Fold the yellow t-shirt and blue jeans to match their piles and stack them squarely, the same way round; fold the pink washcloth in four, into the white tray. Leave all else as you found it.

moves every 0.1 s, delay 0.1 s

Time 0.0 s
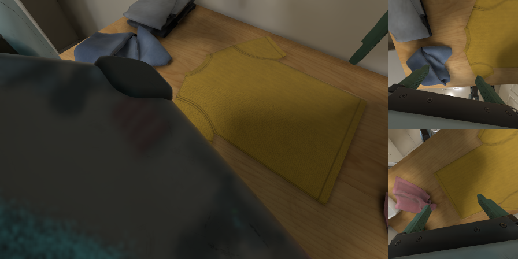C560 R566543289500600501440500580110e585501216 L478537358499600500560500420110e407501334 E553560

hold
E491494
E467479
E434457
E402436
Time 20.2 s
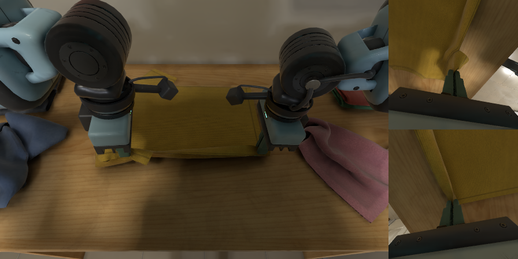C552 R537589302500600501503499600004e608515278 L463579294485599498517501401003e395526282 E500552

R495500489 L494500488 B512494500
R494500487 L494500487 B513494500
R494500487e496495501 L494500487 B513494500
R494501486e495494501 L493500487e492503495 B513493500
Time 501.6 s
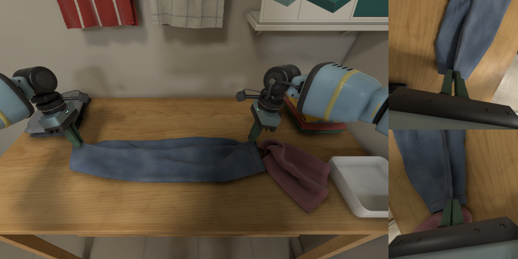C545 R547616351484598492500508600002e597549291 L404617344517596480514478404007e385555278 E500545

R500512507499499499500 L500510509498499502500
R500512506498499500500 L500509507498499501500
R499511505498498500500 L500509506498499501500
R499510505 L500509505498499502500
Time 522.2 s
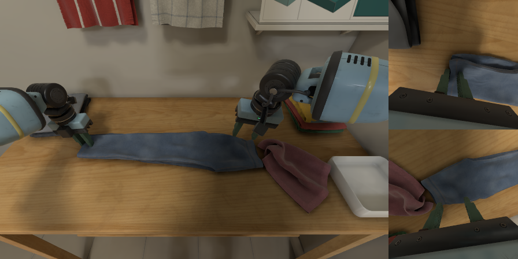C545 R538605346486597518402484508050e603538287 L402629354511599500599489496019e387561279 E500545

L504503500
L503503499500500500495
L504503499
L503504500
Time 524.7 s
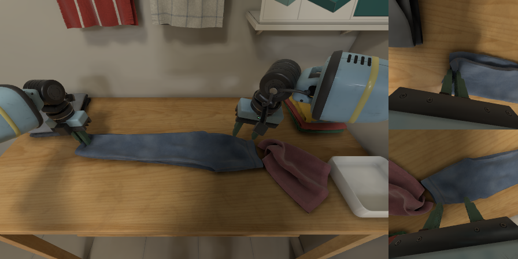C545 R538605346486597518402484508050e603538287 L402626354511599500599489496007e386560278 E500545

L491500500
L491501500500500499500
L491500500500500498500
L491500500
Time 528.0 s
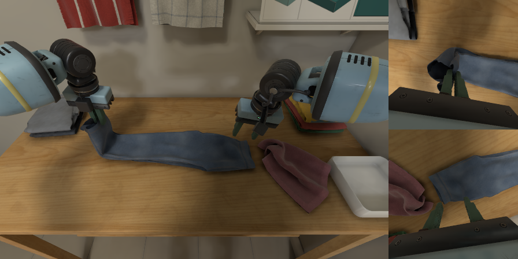C545 R538605346486597518402484508050e603538287 L424601354490599507599511497007e391546283 E500545

L514502500501500506500
L515502500501500506500
L517504500500500507500
L518505500500500507500
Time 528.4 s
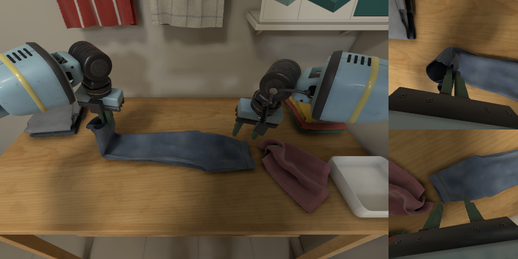C545 R538605346486597518402484508050e603538287 L430602354481598508598519497007e395546286 E500545

L518506500501499508500
L518507500501499508500
L519508500501500508500
L519509500501500508500
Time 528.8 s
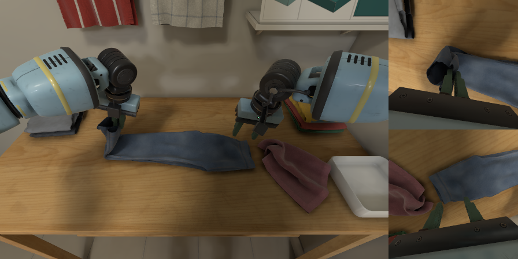C545 R538605346486597518402484508050e603538287 L438605354469595508595531498007e404547290 E500545

L518512500500500509500e526502508
L518514500500500509500e528503508
L517515500501500508500
L516517500501500507500
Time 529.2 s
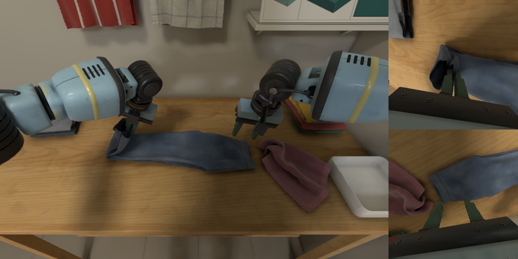C545 R538605346486597518402484508050e603538287 L446610354457590509590543498007e415548294 E500545

L514516501501500507500
L514516500501500507500
L513514500501500507500
L511513500500499506500
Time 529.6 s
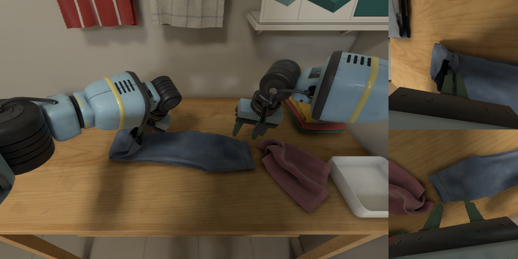C545 R538605346486597518402484508050e603538287 L452617354448585510585552499006e426553296 E500545

L509513500500499505500
L508512500500500504500
L507510500500500503500
L505508500500500503500
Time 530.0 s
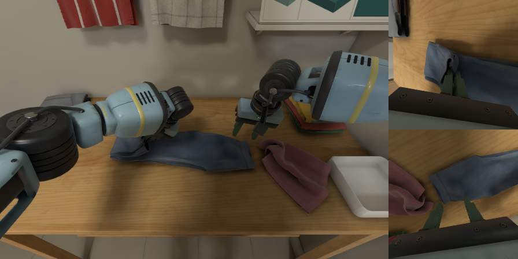C545 R538605346486597518402484508050e603538287 L456623355442581510581559499006e435557296 E500545

L503505500
hold
hold
hold
hold
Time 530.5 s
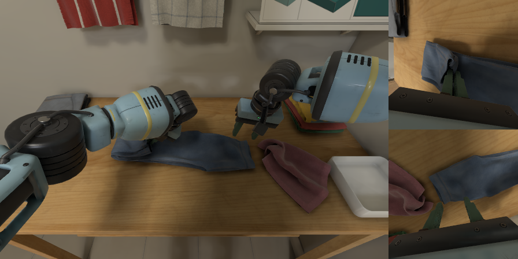C545 R538605346486597518402484508050e603538287 L457624355440579510580560499006e439559295 E500545

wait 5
L500500500500500500510
R501501500499500500500 L501499500500500500512
R502502500
R502502500 L501499500500500500508
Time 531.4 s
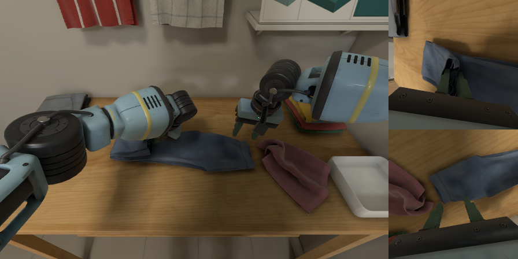C545 R538605346486598517402484508050e603538287 L457624355440580510580560499018e439559295 E500545

R502502500499499499500 L501499500
R502502500 L502499500
R502503500 L505499500
R502503500499500500500 L508498500500500500504
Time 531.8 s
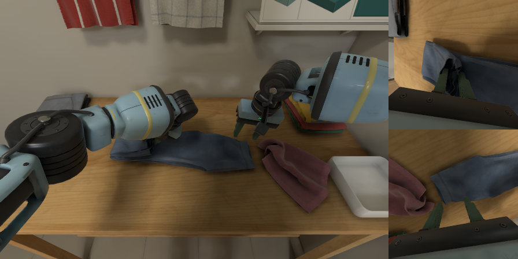C545 R539606346487598516401485507050e603539287 L458624355440580510580560499026e439559295 E500545

R502503500 L511497500
R502502500499500500497 L511496500
R503503500 L510495499
R503503500499499500500 L510493499500500500504
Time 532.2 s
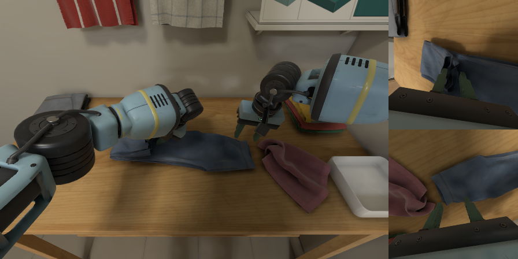C545 R540607346487598515401486508050e603539287 L462622355440580510580560499030e443558295 E500545

R503503500499499499500 L508492499
R502503500499500499500 L505492499
R502503500499500500500 L502491499500500497500
R503503500499499500500 L500488498501501494505e481488504
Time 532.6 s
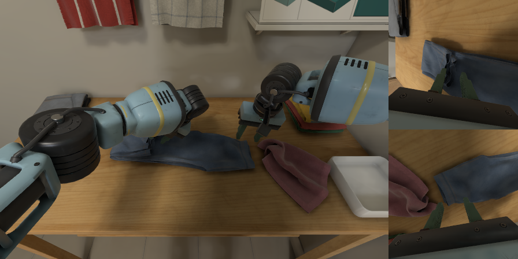C545 R541608346488598513401486507047e603540287 L465619354440580510580560499034e445557295 E500545

R503503500499499500500 L498485497501501492500e474485504
R502503500499500499500 L498483496501501491500
R503503501499500499500 L497483496501501491500
R503503500499500500500 L495483496501500492504
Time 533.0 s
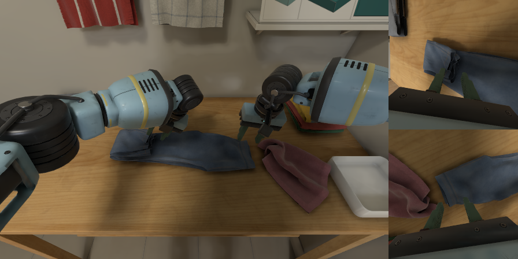C545 R542609346488599511401487507047e603541287 L465613353449586512586551499039e435551296 E500545

R503503500498500500500 L495484495501500491500
R503503500 L494485495501500490500
R502503500499499500500 L490487496501501490500
R502503500499499499500 L488489495501500490503
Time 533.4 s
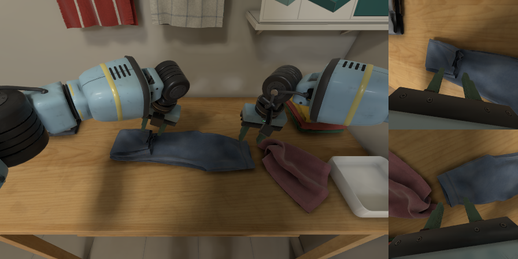C545 R543611346488599509401487507047e603541287 L463606351462591514592539499043e423548296 E500545

R502503500 L485489495501500490500
R503503500499500500497 L482490495501500490500
R503503500499500500500 L479491495500500490500
R502502500 L478492495500500490503
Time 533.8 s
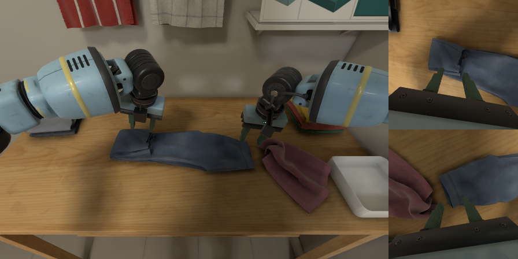C545 R545612346489599508401488506047e603542288 L456601348476596516597524500046e409547292 E500545

R502502500499500500500 L478492495501500491500e468497485
R502502500 L477493495501500492500
R502502500499499499500 L478493496501500493500
R502502500 L479496496500500493500
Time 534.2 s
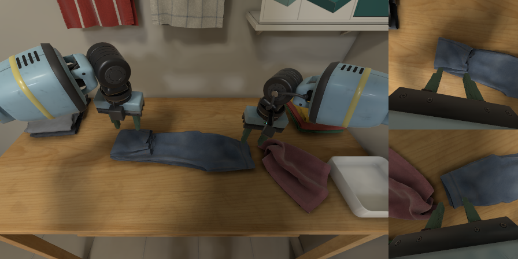C545 R546613346489599507401488506044e603543288 L447598346490598517599510500049e395547286 E500545

R501501501 L481496496500500494500
R501501500 L484497496500500495500
L490498498500500497500
R500501500
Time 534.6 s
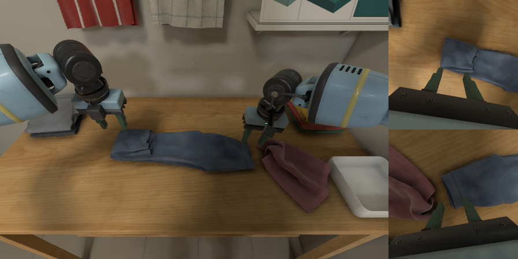C545 R546614346490599506401489505044e603543288 L438596344499599517600501500049e385548279 E500545

hold
hold
R499504500499500500500
R498508500499499500503
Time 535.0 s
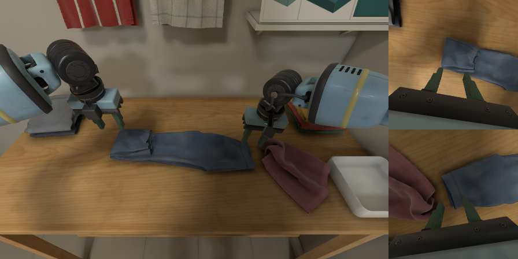C545 R546614346490599506401489505044e603543288 L438596344500599517600500500049e385548279 E500545

R498510500499498500500
R498511500498498499500
R498513500498498499500
R498513500499498500503
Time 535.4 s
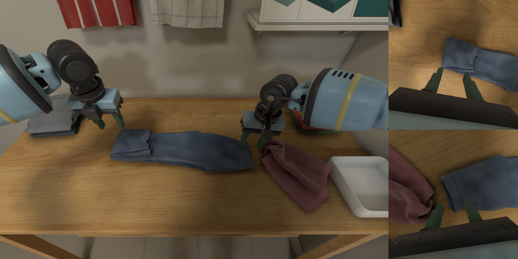C545 R545618346490599503401490504047e601545289 L438596344500599517600500500049e385548279 E500545

R499513500499498500500
R499512500498498499500
R499512500
R499511500
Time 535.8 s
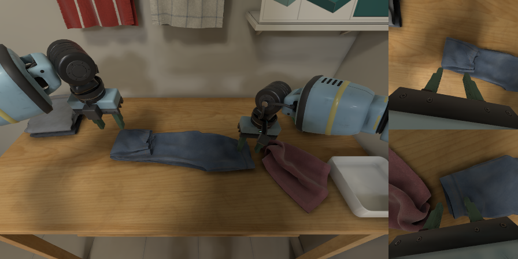C545 R545624346491600501400491501050e598549290 L438596344500599517600500500049e385548279 E500545

R499509500
R500508500
R500507500
R499505500500500500492
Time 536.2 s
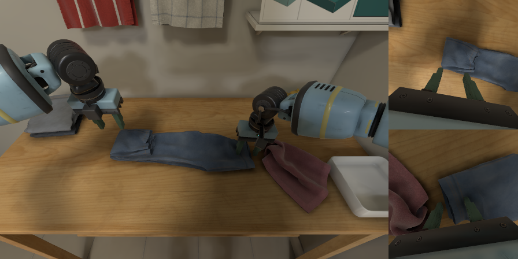C545 R545628346491600500400491500050e597551290 L438596344500599517600500500049e385548279 E500545

R498503500
R498503500500500500491
R497503500
R497503500500500499492
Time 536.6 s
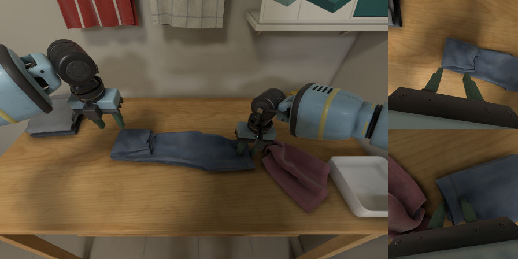C545 R544629346491600500400491500035e597552291 L438596344500599517600500500049e385548279 E500545

R496503500
R497503500499500500493
R496503499
R497504499500500499492e496498502
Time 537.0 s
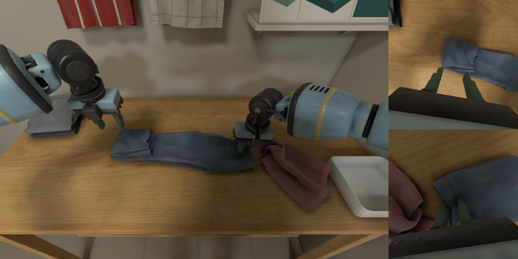C545 R542629346490600500400490500021e595552291 L438596344500599517600500500049e385548279 E500545

R496504500
R496504500500500499494
R496505499
R496505499499501500495
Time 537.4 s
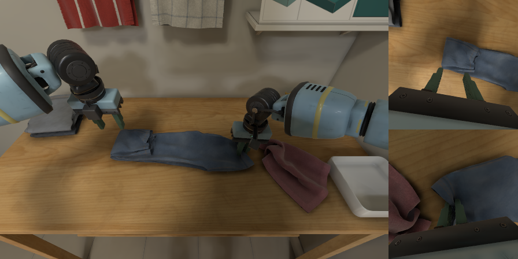C545 R540629346491600501400491500010e594551292 L438596344500599517600500500049e385548279 E500545

R497505499499500500495
R498506499
R498506499
hold
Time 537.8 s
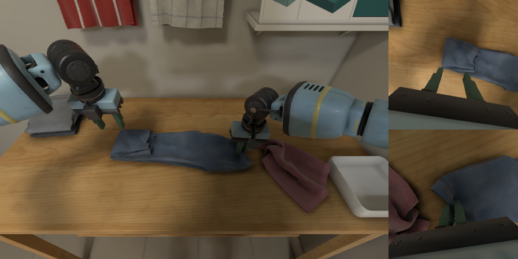C545 R539629346491600500400491500008e593551292 L438596344500599517600500500049e385548279 E500545

hold
R499505499
R498503499
R498500499
R498496499
R499493499
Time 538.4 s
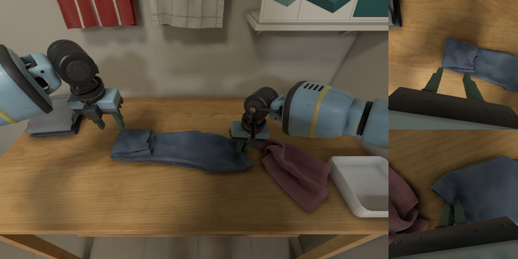C545 R539628346491600500400491500008e593550292 L438596344500599517600500500049e385548279 E500545

R499491500
R499490500
R499491500
R500493500
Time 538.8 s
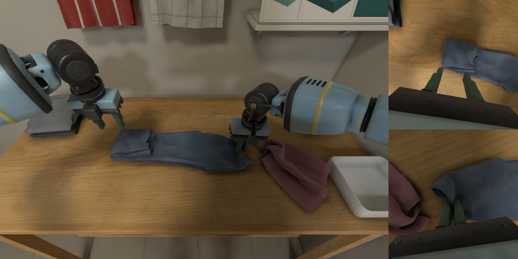C545 R539625346491600500400491500007e594549292 L438596344500599517600500500049e385548279 E500545

R500495500
hold
hold
hold
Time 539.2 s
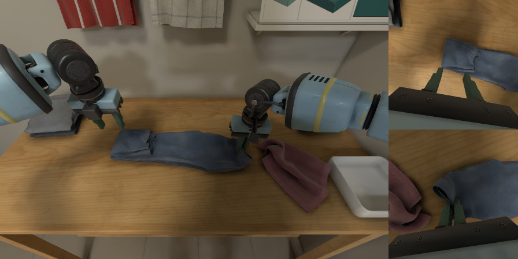C545 R538623346491600500400491500007e594548292 L438596344500599517600500500049e385548279 E500545

R500494500501500500500 L498500499
R499488500 L496500499500500499503
R498483499502500501500 L494499498500500498500
R496481498502500501500 L492500498499500498500
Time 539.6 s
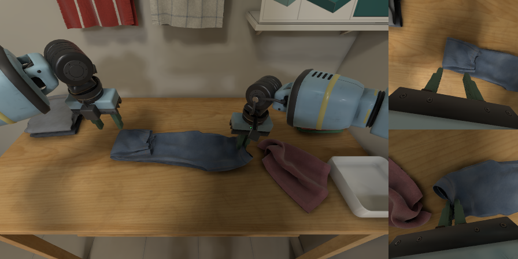C545 R538619346491600501400491500007e594546292 L436596344501599517600499500052e384548278 E500545

R495479498502500501500 L491499498499500498500
R493478498502500500500 L491499498
R492477498502500500500 L491499497500500498500
R490476499502500500500 L491499497499501498500
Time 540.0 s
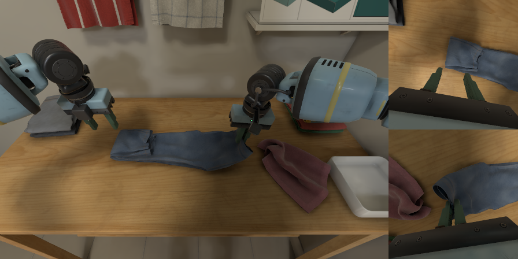C545 R536610345490599505400490500007e596542291 L433595343504599516600496500052e381548276 E500545

R489478498502500498500e493483502 L490500497499501498503
R487478498503500496500 L490500498499500498500
R484479498503501494500 L490499498499500498500
R483481498503501493500 L491499498499500498500
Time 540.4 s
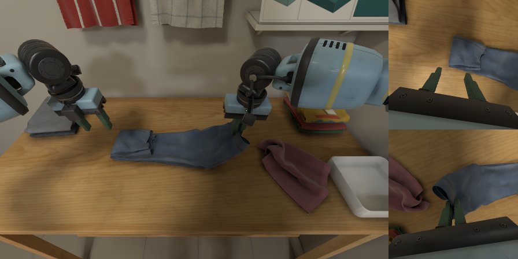C545 R530600344494599509400494500007e593535292 L428595342507599515600493499055e378548273 E500545

R481483499503500493500 L492500497500500498500
R481484499502500494500 L493500498500500498500
R482487498502500495500 L494499498
R486489499502500496500 L494499499499500499500
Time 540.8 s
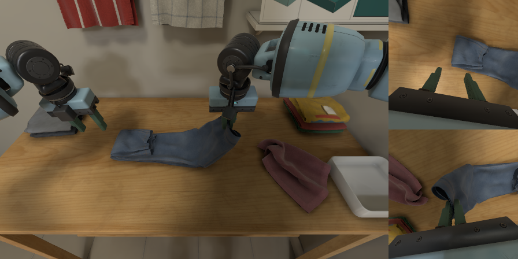C545 R522592344504599513400504501007e584529294 L425595341510598514600490499055e376549270 E500545

R492494499501500497500
L499500500500500500500
hold
hold
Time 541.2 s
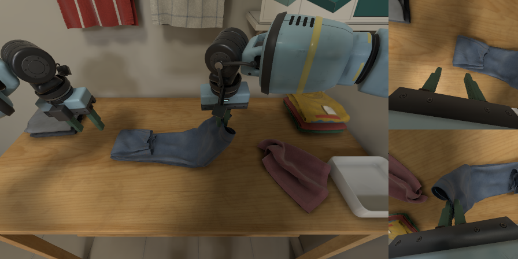C545 R519590343507599514400507501007e579527295 L424595341511599514599490499055e375549269 E500545

hold
B500503500
B501508500
B502513500
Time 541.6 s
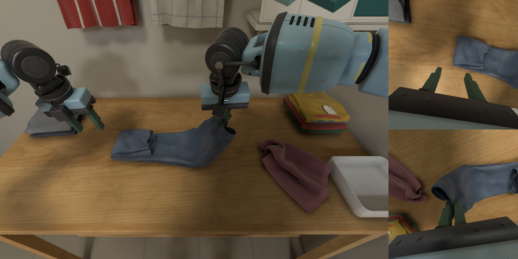C545 R519590343507599514400507501007e579527295 L424594341510599514599490499055e375549269 E500545

B502518500
B502522500
B502525500
B503529500
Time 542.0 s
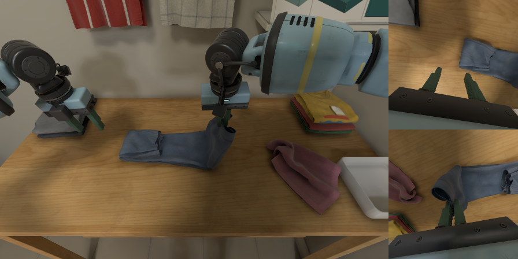C545 R519590343507599514400507501007e581527295 L424595341510599514599490499055e376549269 E500545

B503532500
R499500501 B503534500
B504535500
B504536500
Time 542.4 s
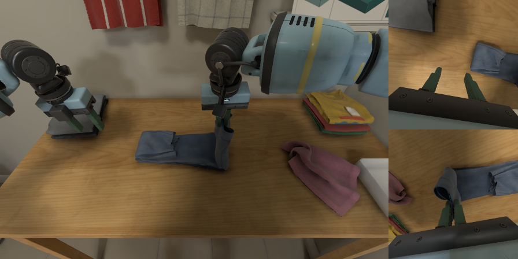C545 R519590344507599514400507501007e581527295 L424595341510599514599490499055e377549269 E500545

B504537500
B504537500
B504536500
B503534500
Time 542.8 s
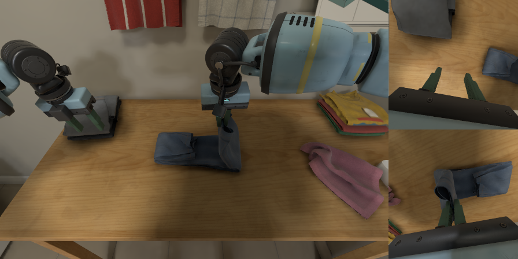C545 R519590344507599514400507501007e582527295 L424595341510599514599490499055e377549269 E500545

B503531500
B503528500
B503525500
B502522500
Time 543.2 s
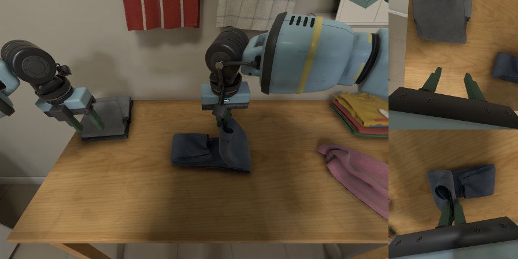C545 R519590344507599514400507501007e581527295 L424595341511599514599490499055e376549269 E500545

B501518500
B501513500
B501508500
hold
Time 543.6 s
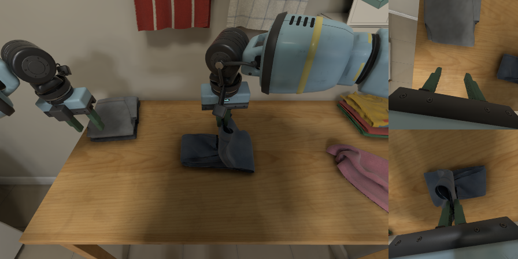C545 R519590344507599514400507501007e580527295 L424595341511598514599489499055e376549270 E500545

hold
hold
hold
hold
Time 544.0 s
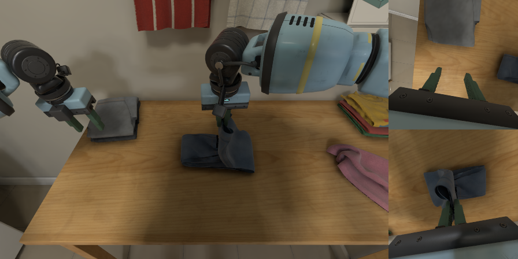C545 R519590344507599514400507501007e579527295 L424595341510599514599490499055e375549269 E500545

hold
hold
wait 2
Re501510502
Re503520503
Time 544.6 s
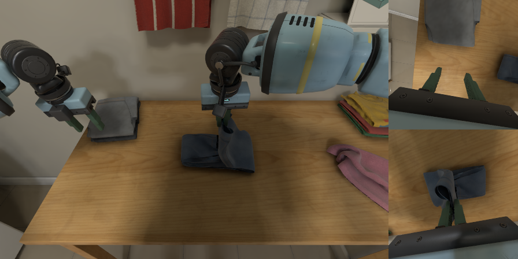C545 R519590344507599514400507501007e579527295 L424595341510599514599490499055e375549269 E500545

Re502521503
Re501518502
R498501500e499517502
R494504499500500498500e492511503
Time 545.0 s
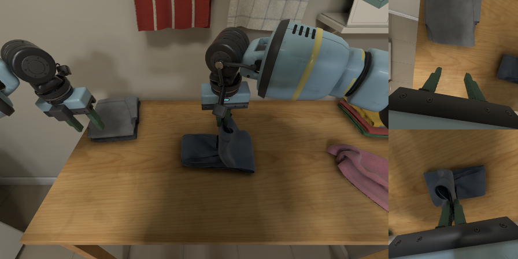C545 R519590344507599514400507501007e581535296 L424595341510599514599490499055e375549269 E500545

R490507499501500496500
R488509499501500494500
R487511499501500494500
R487512499501501494500
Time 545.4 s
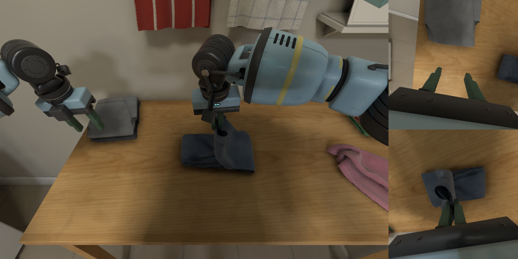C545 R515594343513598515401513501007e575538297 L424594341510599514599490499055e375549269 E500545

R487513498501501493500
R486514498501500493500
R486515499501500493500
R487516499501501492500
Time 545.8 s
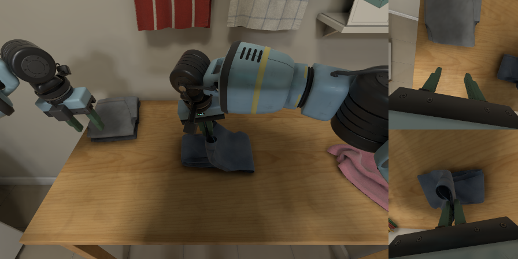C545 R509600342523596516403523502007e565540298 L424594341510599514599490499055e375549269 E500545

R488517499501501492500
R488517499501500492500
R489517498500500492500
R491517498500501492500
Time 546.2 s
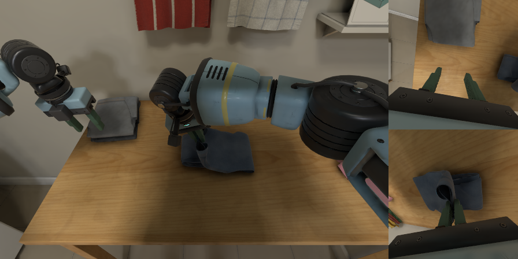C545 R503607342535592517406535504007e553544298 L424594341510599514599490499055e375549269 E500545

R492517499500501493500
R492517499500500493500
R493516499501500493500
R494515499501501494500
